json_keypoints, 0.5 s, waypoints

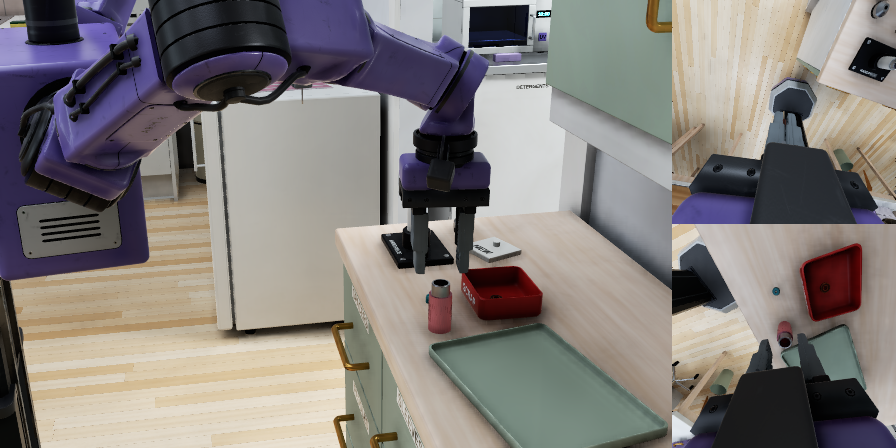R 449 -287 87, 0 1 -100, 96 -27 0, 38. L 403 157 217, 0 0 -100, 0 -100 0, 5. Base. Camera 90 -1077 467, 26 89 -36, 96 -29 -2
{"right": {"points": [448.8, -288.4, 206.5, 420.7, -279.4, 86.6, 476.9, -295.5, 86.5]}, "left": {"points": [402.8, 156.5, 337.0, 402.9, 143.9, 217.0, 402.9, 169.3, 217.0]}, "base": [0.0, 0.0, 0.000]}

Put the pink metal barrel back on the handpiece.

{"right": {"points": [446.7, -293.7, 160.7, 418.7, -285.4, 40.7, 474.9, -301.4, 40.7]}, "left": {"points": [402.9, 157.0, 336.6, 402.9, 147.2, 216.6, 402.9, 167.2, 216.6]}, "base": [0.1, 0.0, 0.000]}
